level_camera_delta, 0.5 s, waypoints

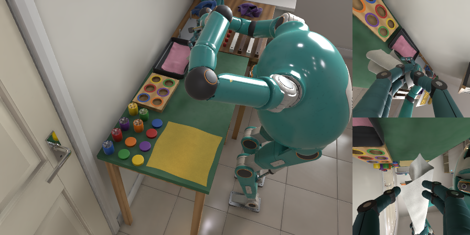R 120 854 1152, -17 28 -94, 98 -1 -18, 44, tips 0 -31 146, 12 30 147, -12 30 146. L 99 676 1036, -24 71 66, -25 -71 66, 0, tips 0 1 143, 12 -3 146, -12 -4 147. Base. Camera 1009, 1 76 65, 100 -1 0

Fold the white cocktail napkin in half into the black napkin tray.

R484485497499484501501t500500500i500500500m500501500 L511500495500529500500t500472480i500524485m500527483
